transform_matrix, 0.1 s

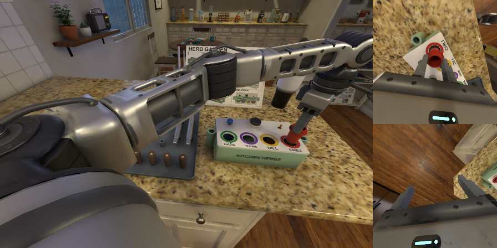R 380 -319 340, 0 0 -100, 0 100 0, 110. L 573 62 154, -1 0 -100, -100 9 1, 34. Base. Head 46 40. Camera 99 61 438, 53 55 -64, 72 -69 0
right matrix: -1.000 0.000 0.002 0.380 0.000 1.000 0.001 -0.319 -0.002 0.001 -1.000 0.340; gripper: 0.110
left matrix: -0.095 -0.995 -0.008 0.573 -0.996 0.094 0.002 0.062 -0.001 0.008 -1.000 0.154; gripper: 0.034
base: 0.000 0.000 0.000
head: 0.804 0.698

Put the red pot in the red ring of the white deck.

left matrix: -0.094 -0.996 -0.007 0.573 -0.996 0.094 0.001 0.062 -0.001 0.007 -1.000 0.134; gripper: 0.025
